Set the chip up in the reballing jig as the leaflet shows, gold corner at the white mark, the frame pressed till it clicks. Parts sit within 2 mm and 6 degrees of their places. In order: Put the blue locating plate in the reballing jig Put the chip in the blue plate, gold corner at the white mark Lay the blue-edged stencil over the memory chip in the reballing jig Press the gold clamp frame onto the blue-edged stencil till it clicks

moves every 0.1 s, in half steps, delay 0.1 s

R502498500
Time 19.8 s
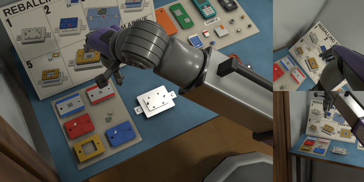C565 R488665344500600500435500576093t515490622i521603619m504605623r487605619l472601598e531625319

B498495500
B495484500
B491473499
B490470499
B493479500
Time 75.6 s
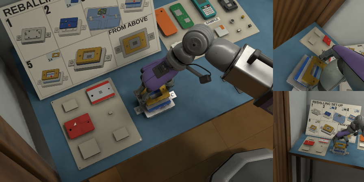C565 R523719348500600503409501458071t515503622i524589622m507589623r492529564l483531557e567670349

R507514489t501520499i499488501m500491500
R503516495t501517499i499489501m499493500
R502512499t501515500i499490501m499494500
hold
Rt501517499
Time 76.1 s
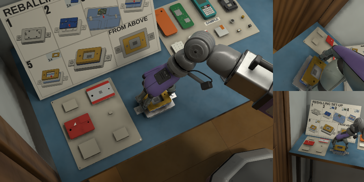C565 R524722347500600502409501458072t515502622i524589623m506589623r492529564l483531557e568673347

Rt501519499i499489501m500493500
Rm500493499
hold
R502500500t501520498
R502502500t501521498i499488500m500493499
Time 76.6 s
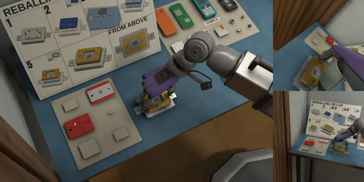C565 R523723347500600502409501458071t515502622i523589623m506589623r492529564l483531557e568673347

R502504500
R502506500m500492499
R502506500t501519499i500489501m500493500
R502506500t501517499i500490501m500494500
R500506500t500515500i500491501m500495500
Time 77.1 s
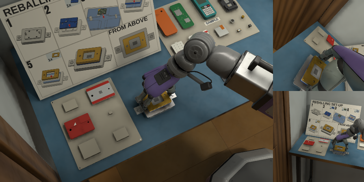C565 R524723347500600502409501458071t515503622i524589623m506589623r492529564l483531557e568674348

hold
Rt500517499i499490501m500494500
Rt501521499i499489501m500493500
R502504500t501523498i499488500m500492499
Rt501524498i499487500m500491499
R502502500
R502498500t501522499m500492500
R502496500t501519499i500489501m500493500
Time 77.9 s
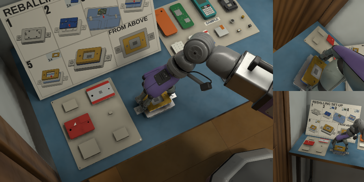C565 R524723347500600502409501458071t515503622i523588622m506588623r492529564l483531557e568674347

R502496500t501517499i500491501m500494500
R502494500t500515500m500495500
Ri499491501
Rt500517499
Rt501519499i499489501m500493500
Rt501521498m500492499
Rt501522498i499488500
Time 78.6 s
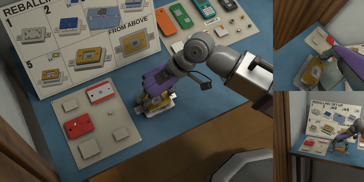C565 R524723347501600502409502458071t515502622i524589623m506589623r492529564l483531557e568674347

Rt501517499i499490500m500494499r500500499l501500500
Rt500506500i500497500m500498500l501500500
R500498500t500499500i500501500m500500501r499500500l500500501
Rm500501500r499500500l500500501
R502496500t500499500i500501500m500501500r500501500
R502484500t500499500i500501500r500500499l501500500
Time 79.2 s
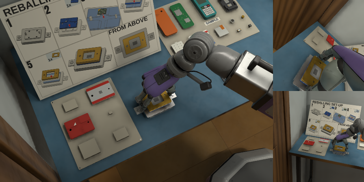C565 R523723347500600502409501458075t516500622i524590622m506590623r492529565l482531557e568674348

R502468500t500497500i500503500m500503500r500500499
R502450500t500494500i500507499m500507500r500500503l500500503
R502440500t499496500m500507500r500499506l500499506
R502434500t500499500r499501509l500501507
R502436500l500501505
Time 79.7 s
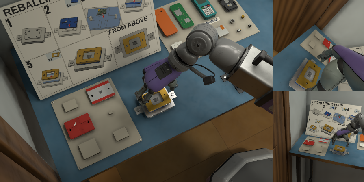C565 R523711347500600503409501458087t515495622i524597621m506597623r492529571l482530562e568664348

R502448500t500502500r500502505l500502508
R504462501r500502504
R502478500r500501503l500501502
Rl500501502
hold
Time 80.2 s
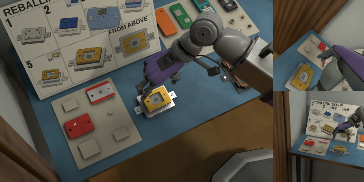C565 R523703347500600502409501458086t515497622i524597621m506598623r491531578l482532568e568657348

hold
hold
Rl500500501
hold
hold
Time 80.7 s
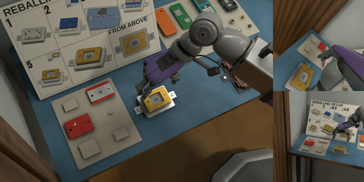C565 R523703347500600502409501458086t515497622i524597621m506598623r491531578l482532570e568657348

hold
hold
hold
hold
hold
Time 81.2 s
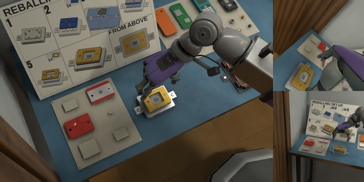C565 R523703347500600502409501458086t515497622i524597621m506598623r491531578l482532570e568657348

done
